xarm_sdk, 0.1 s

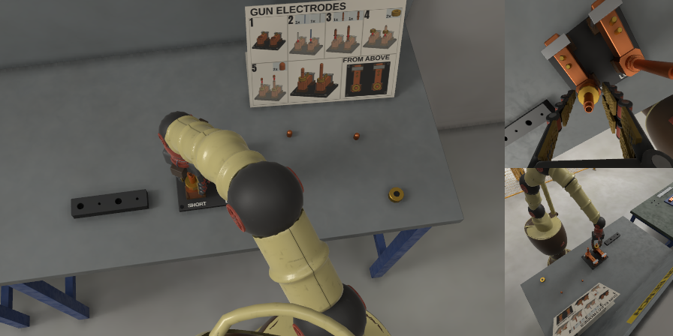R 577 83 105, 0 0 -100, -76 -65 1, 50. Camera 38 174 1428, 35 -17 -92, -44 -90 0
arm.set_servo_cartesian([577.0, 83.3, 105.3, 179.7, 0.0, -49.6])
arm.set_gripper_position(321)

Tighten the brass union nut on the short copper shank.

arm.set_servo_cartesian([576.6, 83.2, 105.3, 179.6, 0.0, -22.9])
